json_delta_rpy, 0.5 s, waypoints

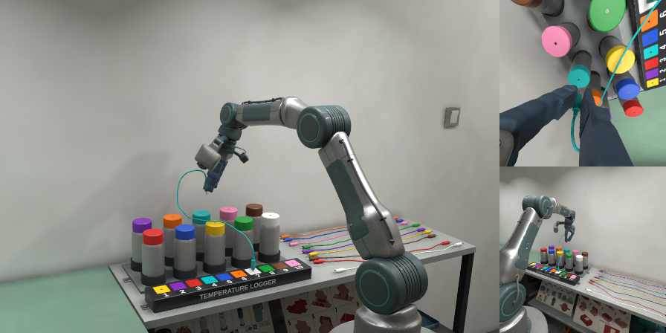R 715 2 259, 26 20 -95, -55 84 3, 11. Base. Camera -544 979 691, 72 -66 -22, -67 -74 3

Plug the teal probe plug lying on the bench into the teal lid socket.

{"arm": {"position": {"x": 16.5, "y": 8.4, "z": -48.5}, "rotation": {"roll": 1.0, "pitch": -2.4, "yaw": -1.0}, "grip": 0.00}}
